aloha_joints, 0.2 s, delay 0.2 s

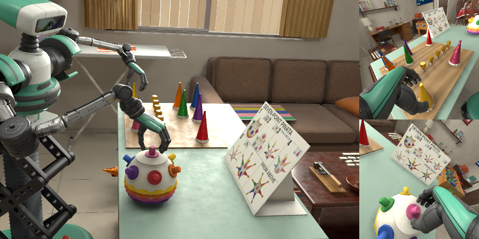R joints 74 41 -53 95 59 -78 22, 597 -143 196, -1 0 -100, 93 37 0, 44, tips 15 17 124, 21 76 125, 4 76 125, -12 76 122, -27 78 109. L joints 86 121 -97 78 146 -70 -53, 233 628 130, -2 -43 -90, -100 5 0, 55, tips 15 -11 124, 21 -82 126, 4 -81 125, -12 -82 121, -28 -83 109. Torso joints 239. Base. Camera 977 -1318 801, -22 90 -37, 96 27 7
[1.496, 2.108, -1.685, 1.362, 2.542, -1.225, -0.926, 0.58, 0.015, -0.011, 0.124, 0.021, -0.082, 0.126, 0.004, -0.081, 0.125, -0.012, -0.082, 0.121, -0.028, -0.083, 0.109, 1.287, 0.716, -0.922, 1.665, 1.033, -1.354, 0.387, 0.45, 0.015, 0.017, 0.124, 0.021, 0.076, 0.125, 0.004, 0.076, 0.125, -0.012, 0.076, 0.122, -0.027, 0.078, 0.109, 0.239, 0.000, 0.000, 0.000]

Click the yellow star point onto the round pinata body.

[1.530, 2.098, -1.799, 1.382, 2.565, -1.149, -0.984, 0.44, 0.015, -0.018, 0.124, 0.021, -0.074, 0.126, 0.004, -0.073, 0.125, -0.012, -0.074, 0.121, -0.028, -0.076, 0.109, 1.269, 0.719, -0.927, 1.667, 1.023, -1.335, 0.388, 0.32, 0.015, 0.023, 0.124, 0.021, 0.068, 0.125, 0.004, 0.068, 0.125, -0.012, 0.068, 0.122, -0.027, 0.070, 0.109, 0.239, 0.000, 0.000, 0.000]
